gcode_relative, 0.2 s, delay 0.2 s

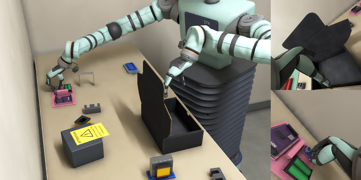R 690 -351 824, -5 -9 -99, 89 -45 -1, 16, tips 12 24 104, 18 52 105, 3 53 106. L 480 183 975, 0 0 -100, -100 0 0, 81, tips 13 10 103, 18 -89 104, 3 -89 105. Base. Camera 1193 813 1542, -55 -65 -52, -76 65 -1

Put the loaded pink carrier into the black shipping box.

T1 G91 G1 X0.0 Y0.0 Z0.0 A0.0 B0.0 C0.0 S25.5
T1 M100 (index) 0.1 -1.7 0.0
